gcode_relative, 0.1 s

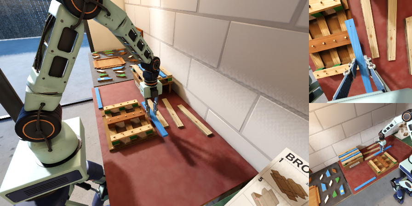R 446 138 111, 0 0 -100, 100 2 0, 25. Base. Camera 219 -451 630, 31 75 -59, 92 -39 -1

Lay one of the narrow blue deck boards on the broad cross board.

G91 G1 X-15.3 Y19.1 Z-0.1 A0.2 B0.1 C-0.3 S0.4
